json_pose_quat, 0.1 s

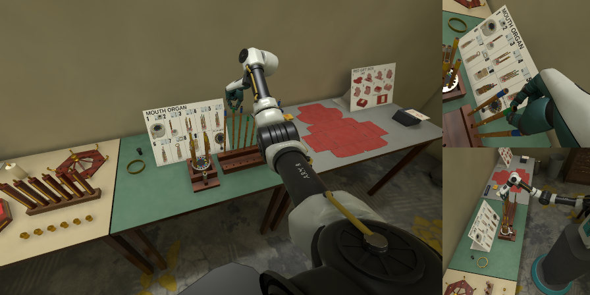R 621 -460 338, 0 0 -100, 90 44 0, 0, tips 15 36 124, 16 57 126, 7 44 66, -10 41 59, -21 40 54. Base. Head -32 44. Camera 63 -49 762, 61 -38 -70, -53 -85 0
{"arm": {"position": [0.621, -0.460, 0.338], "rotation": [0.002, 0.528, 0.849, -0.001], "gripper": 0.000, "thumb": [0.015, 0.036, 0.124], "index": [0.016, 0.057, 0.126], "middle": [0.007, 0.044, 0.066], "ring": [-0.010, 0.041, 0.059], "little": [-0.021, 0.040, 0.054]}, "base": [0.000, 0.000, 0.000], "head": [-0.558, 0.770]}

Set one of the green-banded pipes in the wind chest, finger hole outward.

{"arm": {"position": [0.608, -0.442, 0.353], "rotation": [0.001, 0.572, 0.820, 0.001], "thumb": [0.016, 0.046, 0.121], "index": [0.018, 0.047, 0.123], "middle": [0.007, 0.044, 0.064], "ring": [-0.010, 0.041, 0.058], "little": [-0.021, 0.040, 0.052]}}
